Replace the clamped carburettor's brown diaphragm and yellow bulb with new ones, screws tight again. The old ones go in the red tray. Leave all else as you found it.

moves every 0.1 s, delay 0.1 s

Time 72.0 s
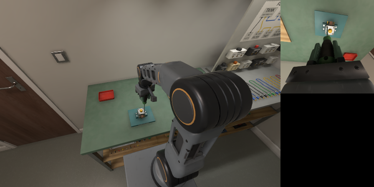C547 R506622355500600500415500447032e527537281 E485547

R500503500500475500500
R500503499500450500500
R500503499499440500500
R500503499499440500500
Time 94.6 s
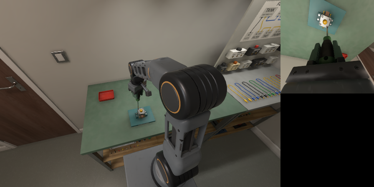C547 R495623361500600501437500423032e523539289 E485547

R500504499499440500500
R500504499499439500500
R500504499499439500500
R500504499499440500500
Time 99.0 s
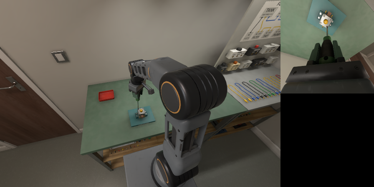C547 R495622361499600500434500425032e523539289 E485547

R500504500500513499500
R500504500
hold
hold
R500503500500475500500
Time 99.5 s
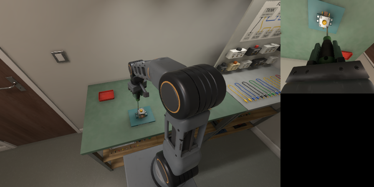C547 R495623361500600500420500440032e523539289 E485547

R500503499500450500500
R499503499499440500500
R499503499499440500500
R500503499499440500500
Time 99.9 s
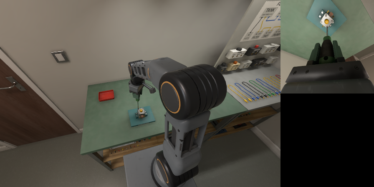C547 R495623361500600500465500406032e523539289 E485547

R501503499499439501500
R501503499499439500500
R500503499500440500500
R500503499500440500500
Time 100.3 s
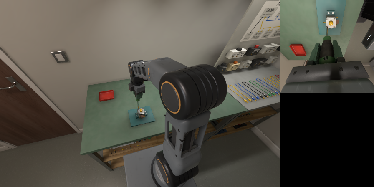C547 R495623361500600500551500414032e523539289 E485547

R501503499499439500500
R501503500499439500500
R501503500499439500500
R501503500499439500500
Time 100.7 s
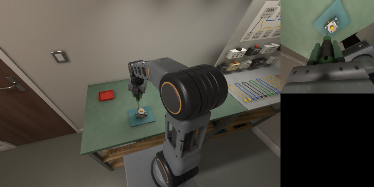C547 R495623361500600500599500485032e523539288 E485547

R501503500499440500500
R501503500500440500500
R501503500500439500500
R501503500499439500500
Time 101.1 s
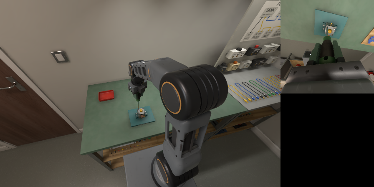C547 R496623361500600500574500567032e523539288 E485547

R500503501499440500500
R500503501499440500500
R500503500500439500500
R500503500500439500500
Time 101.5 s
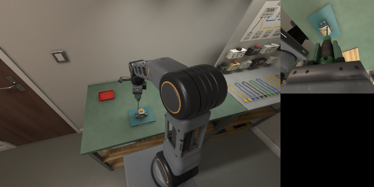C547 R496622361500600500495500600032e523539289 E485547

R500503500500443500500
R500500501499464500500
R500498500499490500500
R500497500500522500500
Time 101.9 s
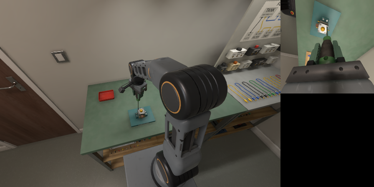C547 R496622361500600500429500570032e523539289 E485547

R501498499500547500500
R501499499500557500500
R500500499500559499500
R500500499500559499500
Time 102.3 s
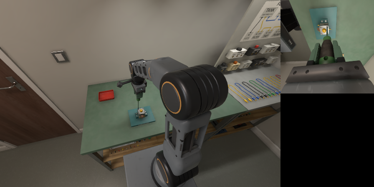C547 R496622361500600500476500597032e523539288 E485547

R500500499500559500500
R500500499500559500500
R499500499500560500500
R499500499500560500500
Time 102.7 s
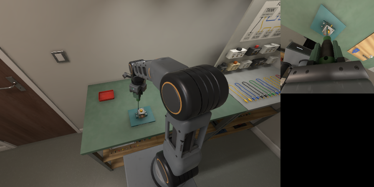C547 R496622361500600500560500580032e523539288 E485547

R499499500500559500500
R499499500500559500500
R499500500500559500500
R499500500500559500500
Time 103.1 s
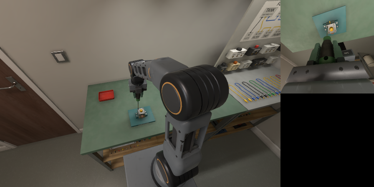C547 R495622361500600500600500504032e523539288 E485547

R500500500500560500500
R500500500500560500500
R499500501500559499500
R499500501500559499500
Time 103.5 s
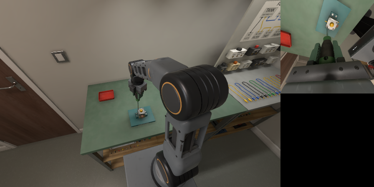C547 R495622361500600500566500425032e523539288 E485547

R500500501500560500500
R500499501500560500500
R500499501500559500500
R500500501501559500500
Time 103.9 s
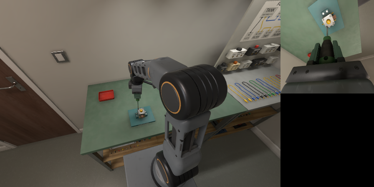C547 R495622361500600500483500401032e523539289 E485547

R501501501501556499500
R501502500500535500500
R500504500500512500500
R500504500500502500500
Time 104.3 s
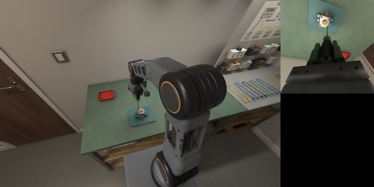C547 R495622361500600500421500439032e523539289 E485547

hold
R500504500
hold
hold
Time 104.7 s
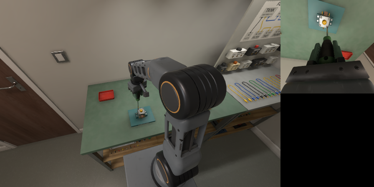C547 R495622361500600500420500440032e523539289 E485547

R500503500500475500500
R499503499499450500500
R499503499499440500500
R500503499499439500500
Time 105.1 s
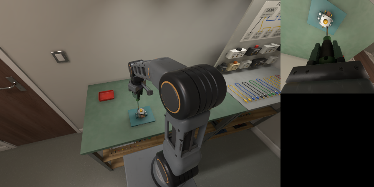C547 R495622361500600500445500416032e523539289 E485547

R500503499499439500500
R501503499499440500500
R501503499500440500500
R501503499500439500500
